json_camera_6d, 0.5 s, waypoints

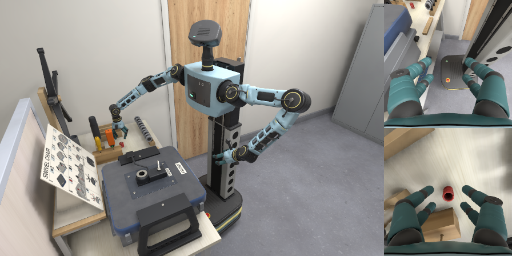R -534 62 1635, 2 85 52, 100 -4 4, 51, tips 18 -33 131, 19 33 132, -19 33 131, -19 -33 131. L 159 158 1195, -44 17 88, 82 -31 47, 59, tips 19 38 131, 19 -37 131, -19 -37 131, -19 37 131. Base. Camera 1635, -2 -85 -52
{"right": {"position": [-0.534, 0.062, 1.635], "rotation": [-0.053, -0.521, 0.852, 0.998, -0.044, 0.036], "gripper": 0.051, "thumb": [0.018, -0.033, 0.131], "index": [0.019, 0.033, 0.132], "middle": [-0.019, 0.033, 0.131], "ring": [-0.019, -0.033, 0.131]}, "left": {"position": [0.159, 0.158, 1.195], "rotation": [-0.354, -0.935, 0.007, 0.825, -0.308, 0.474], "gripper": 0.059, "thumb": [0.019, 0.038, 0.131], "index": [0.019, -0.037, 0.131], "middle": [-0.019, -0.037, 0.131], "ring": [-0.019, 0.037, 0.131]}, "base": [0.000, 0.000, 0.000]}

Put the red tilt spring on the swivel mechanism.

{"right": {"position": [-0.531, 0.105, 1.660], "rotation": [-0.062, -0.521, 0.851, 0.998, -0.050, 0.043], "gripper": 0.051, "thumb": [0.018, -0.034, 0.131], "index": [0.019, 0.033, 0.132], "middle": [-0.019, 0.034, 0.131], "ring": [-0.019, -0.033, 0.131]}, "left": {"position": [0.159, 0.158, 1.195], "rotation": [-0.354, -0.935, 0.007, 0.825, -0.309, 0.474], "gripper": 0.060, "thumb": [0.019, 0.038, 0.131], "index": [0.019, -0.038, 0.131], "middle": [-0.019, -0.038, 0.131], "ring": [-0.019, 0.038, 0.131]}, "base": [0.000, 0.000, 0.000]}
